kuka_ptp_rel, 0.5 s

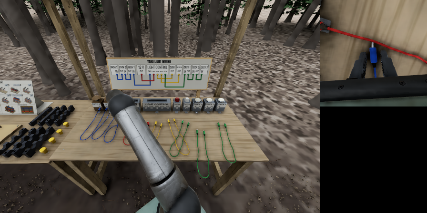R joints -9 53 -12 71 -6 61 105, 675 -33 17, -5 -25 -97, -98 18 0, 26. Torso joints 482. Head -33 39. Camera 5 104 665, 65 -42 -63, -54 -84 0

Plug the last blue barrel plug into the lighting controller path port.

PTP_REL {A1 0.00, A2 -0.02, A3 0.06, A4 0.12, A5 -0.12, A6 -0.17, A7 -0.36}
GRIP(0.4)
